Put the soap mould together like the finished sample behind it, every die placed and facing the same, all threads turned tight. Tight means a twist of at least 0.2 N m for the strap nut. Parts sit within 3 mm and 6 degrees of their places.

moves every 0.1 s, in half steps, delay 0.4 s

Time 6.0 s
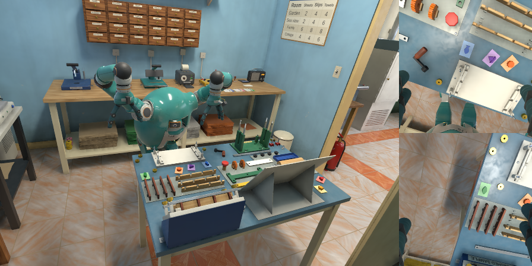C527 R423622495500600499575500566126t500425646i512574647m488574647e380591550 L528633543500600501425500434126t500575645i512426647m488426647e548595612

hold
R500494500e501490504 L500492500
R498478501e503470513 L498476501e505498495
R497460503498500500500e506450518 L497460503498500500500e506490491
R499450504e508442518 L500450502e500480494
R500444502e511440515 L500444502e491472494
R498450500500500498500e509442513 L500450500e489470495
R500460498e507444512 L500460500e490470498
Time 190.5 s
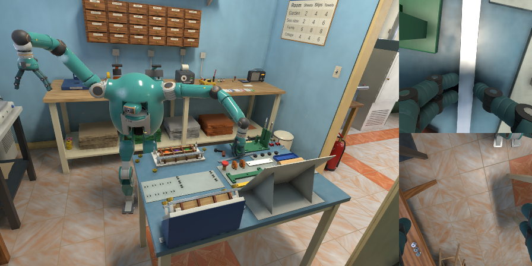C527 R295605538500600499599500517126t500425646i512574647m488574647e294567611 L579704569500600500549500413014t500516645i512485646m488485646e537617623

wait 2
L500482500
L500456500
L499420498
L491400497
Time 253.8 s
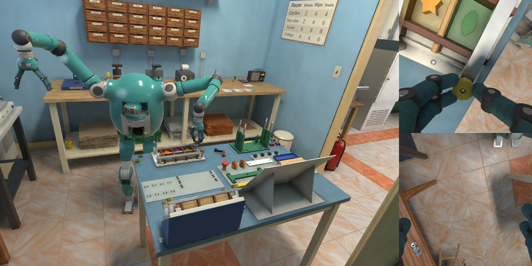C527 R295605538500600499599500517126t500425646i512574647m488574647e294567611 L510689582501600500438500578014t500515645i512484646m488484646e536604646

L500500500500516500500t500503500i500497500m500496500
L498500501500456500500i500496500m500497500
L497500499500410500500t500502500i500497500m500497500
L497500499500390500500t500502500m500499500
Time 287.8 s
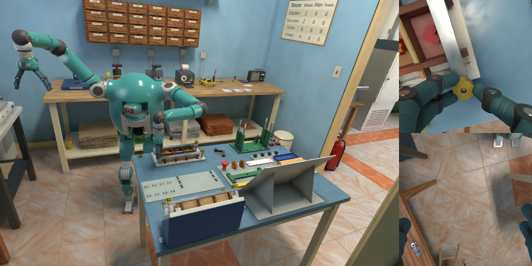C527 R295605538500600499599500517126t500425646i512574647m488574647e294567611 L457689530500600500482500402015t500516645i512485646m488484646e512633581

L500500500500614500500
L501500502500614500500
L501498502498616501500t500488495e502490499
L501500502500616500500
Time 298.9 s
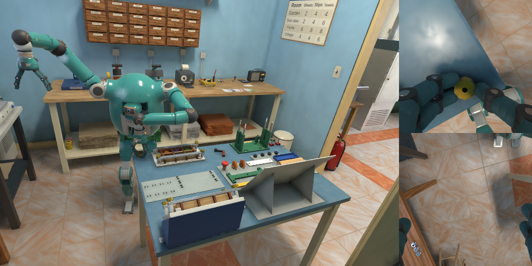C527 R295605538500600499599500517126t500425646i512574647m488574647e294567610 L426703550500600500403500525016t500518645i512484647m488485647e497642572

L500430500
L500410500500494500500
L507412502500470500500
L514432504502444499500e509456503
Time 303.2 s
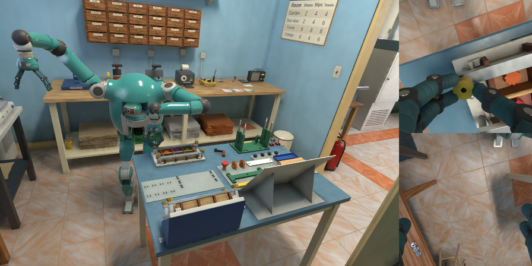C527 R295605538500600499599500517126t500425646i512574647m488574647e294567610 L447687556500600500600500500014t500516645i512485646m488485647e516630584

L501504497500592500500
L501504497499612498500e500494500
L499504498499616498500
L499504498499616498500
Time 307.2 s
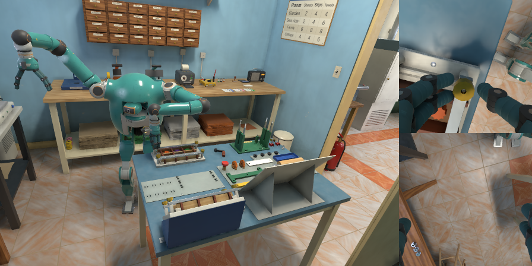C527 R295605538500600499599500517126t500425646i512574647m488574647e294567611 L446689556500600500436500577027t500523646i512479646m488478647e515629584

L501500497501386502500e503496501
L502500499501386502500
L502500499502384499500
L502500499502384499500
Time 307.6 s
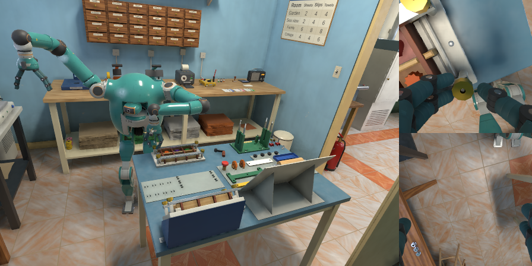C527 R295605538500600499599500517126t500425646i512574647m488574647e294567611 L446689555500600500400500500027t500523646i512479646m488479647e515629584

L502500499500384500500
L502500499500384500500e503496501
L503500501501386502500
L503500501501386502500
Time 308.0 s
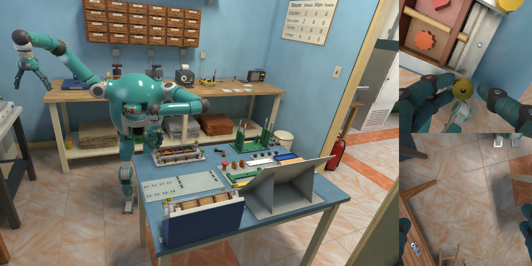C527 R295605538500600499599500517126t500425646i512574647m488574647e294567610 L447689555500600500436500423027t500523646i512479646m488479647e515629584

L503500501500384500500
L501500502502384499500
L501500502503386501500t500495500i500504501m500505500e500498500
L501500502501386502500t500494500m500506500
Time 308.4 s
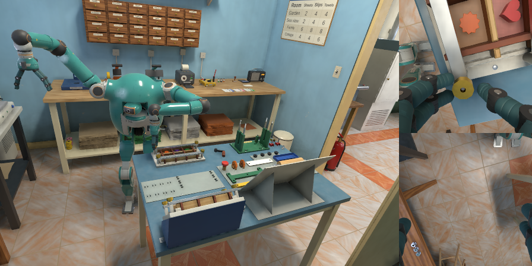C527 R295605538500600499599500517126t500425646i512574647m488574647e294567610 L447689555500600500518500402027t500523646i512479646m488479647e516629584

L501500502500392500500i500505500m500506500
L501500502500432500500t500494500i500506500m500501500
Lt500500499i500506499m500500499
Lt500493497i500505498m500506497
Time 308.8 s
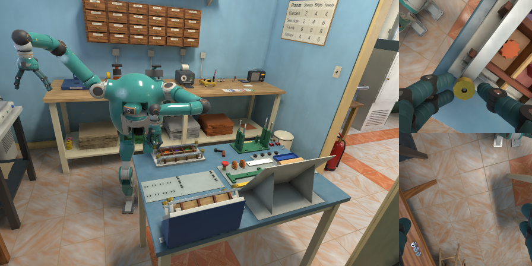C527 R295605538500600499599500517126t500425646i512574647m488574647e294567610 L447689555500600500592500460023t500521646i512480647m488481647e516629585

L500500500500500500500t500488495i500508496m500512496
Lt500486495i500509496
L500500500500508500500
L499500498500548500500t500488495
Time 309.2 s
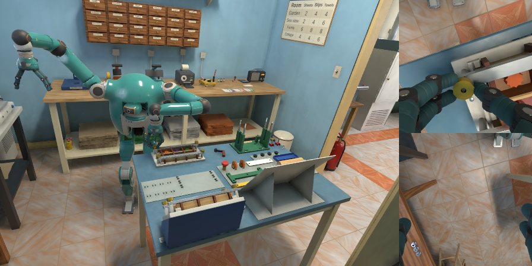C527 R295605538500600499599500517126t500425646i512574647m488574647e294567610 L447689556500600500600500500018t500518646i512483648m488482647e516630585

L499500498500592500500
L499500498499612498500i500509497e497492499
L499500496499614498500
L497500497500616500500
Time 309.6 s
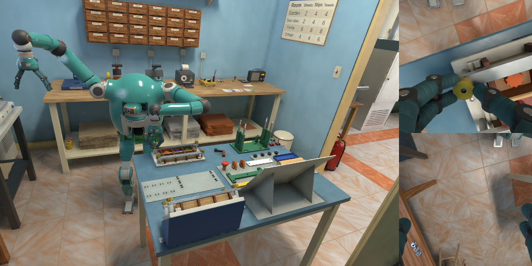C527 R295605538500600499599500517126t500425646i512574647m488574647e294567610 L447689556500600500600500493015t500516645i512484646m488484647e516630585

L497500499500616500500t500486494i500510496m500512496
L497500499498616501500t500485493i500511495m500513495
L497500499498616501500t500484493i500512496m500514495
L497500499497614499500i500512496e497492497
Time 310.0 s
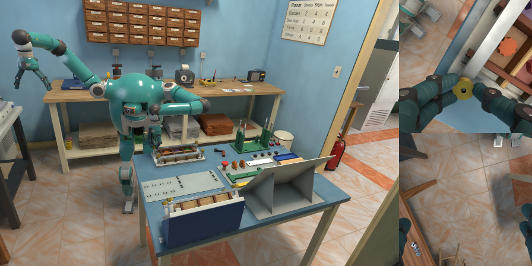C527 R295605538500600499599500517126t500425646i512574647m488574647e294567611 L447689555500600500562500422015t500516645i512484646m488484647e516629584

L497500499499614498500t500484493
L498500501500616500500
L498500501498616501500
L498500501498616501500
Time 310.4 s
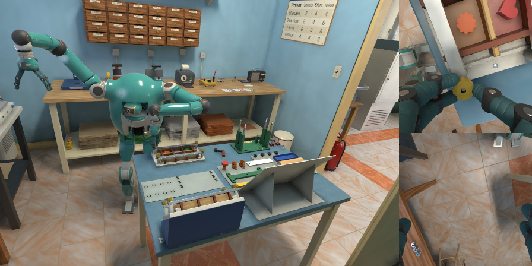C527 R295605538500600499599500517126t500425646i512574647m488574647e294567610 L447689555500600500479500402014t500516645i512485646m488484647e515629584

L498500501499616498500
L498500501499616498500e499492498
L499500503498614501500
L501500502498614501500
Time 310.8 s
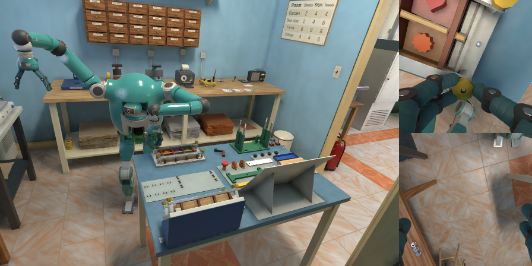C527 R295605538500600499599500517126t500425646i512574647m488574647e294567610 L446689555500600500417500444014t500516645i512485646m488484647e515629584

L501500502500616500500
L500500500500616500500
L500500500500616500500
L501500502500616500500e503492501
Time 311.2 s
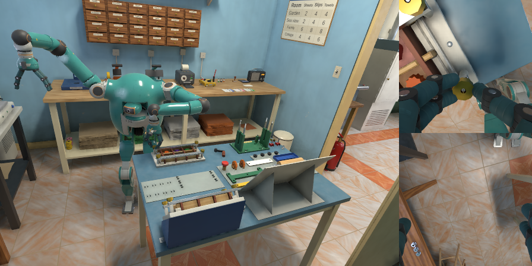C527 R295605538500600499599500517126t500425646i512574647m488574647e294567610 L446689556500600500404500527014t500516645i512485646m488484647e515628584

L502500499500616500500
L502500499500616500500
L502500499498614501500t500487495i500509497m500510496
L502500499498614501500t500496498i500503499m500504499
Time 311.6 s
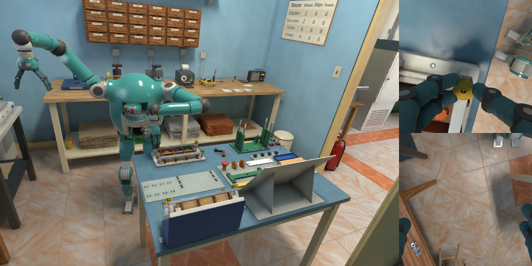C527 R295605538500600499599500517126t500425646i512574647m488574647e294567610 L446689556500600500460500591014t500516645i512485646m488484647e515629584

L501500497499608498500t500501500i500499500m500499500
L499500498499568498500t500502500i500498500m500498500
L500500500500516500500t500503500i500497500m500496500e500492500
L501500502500456500500t500503500i500496500m500495500
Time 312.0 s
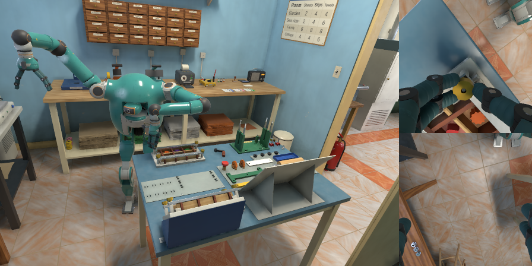C527 R295605538500600499599500517126t500425646i512574647m488574647e294567610 L447689556500600500553500585014t500516645i512485646m488484647e516628585

L498500501500408500500
L496500501503388501500
L498500501503384501500i500498500
L498500501500384500500t500501500e497498499
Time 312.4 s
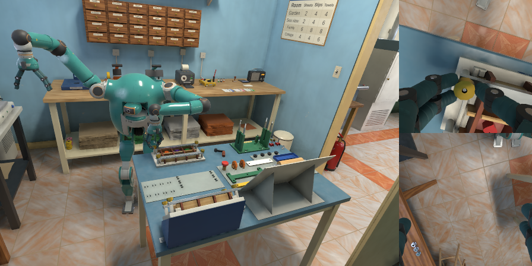C527 R295605538500600499599500517126t500425646i512574647m488574647e294567610 L447689556500600500579500562020t500520645i512482647m488482647e516627585

L497500499500386500500
L497500499501386502500
L499502498501384502500
L499500498500384500500e499498498
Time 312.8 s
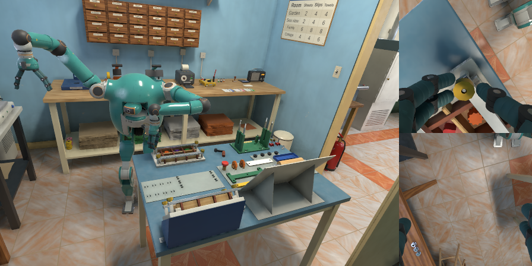C527 R295605538500600499599500517126t500425646i512574647m488574647e294567610 L447689556500600500518500598025t500521646i512480647m488479647e516628584

L499500498502384499500
L499500498502384499500
L499500498500386500500
L501500497500386500500e500498500
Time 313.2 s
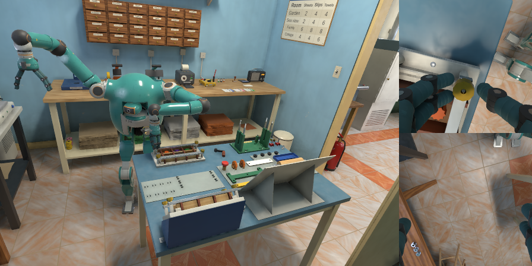C527 R295605538500600499599500517126t500425646i512574647m488574647e294567610 L446689556500600500436500577027t500522646i512479647m488478647e515629584

L501500497501384502500
L501500497500384500500
L502500499500384500500
L502500499500384500500e503498501
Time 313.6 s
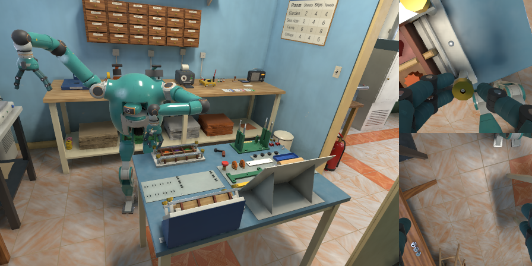C527 R295605538500600499599500517126t500425646i512574647m488574647e294567610 L446689555500600500401500490027t500522646i512479647m488478647e515629584

L504500499501386502500
L502500499501386502500
L503500501502384499500
L501500502502384499500
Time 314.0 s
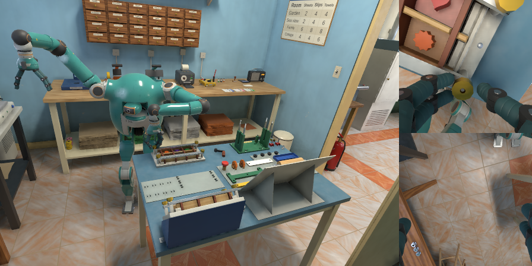C527 R295605538500600499599500517126t500425646i512574647m488574647e294567610 L446689555500600500436500423027t500522646i512479647m488478647e515629584

L501500502500384500500e503496501
L503500501500386500500
L503498501501386502500t500496500i500504500m500505500
L501500502501384502500t500495500i500505500
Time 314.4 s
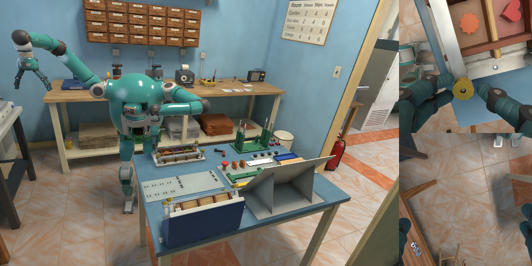C527 R295605538500600499599500517126t500425646i512574647m488574647e294567610 L447689555500600500518500402027t500522646i512479647m488478647e515630584

L499500503500392500500t500495500i500505500m500505500
L499500503500434500500t500495500i500505500m500501500
L500500500500476500500t500499500i500501500m500501500
Lt500492497i500505498m500506498
